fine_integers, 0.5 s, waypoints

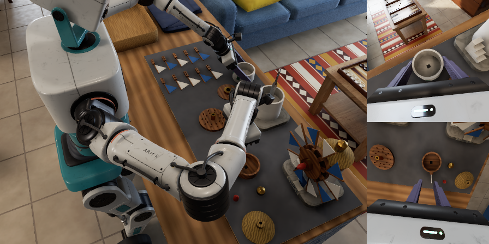R 410 -301 980, 0 0 -100, 0 -100 0, 38. L 704 103 861, 60 -22 -77, -35 -94 0, 96. Base. Camera 78 -693 1770, 23 56 -79, 92 -38 -1
40964,-30079,98020,31399,7,-38,3831,70428,10343,86104,28031,-5044,10140,9627,0,0,0

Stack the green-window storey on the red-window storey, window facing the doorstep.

40993,-30103,98020,31394,8,-36,3831,70450,10122,87904,28027,-5039,10134,8472,1,-1,0
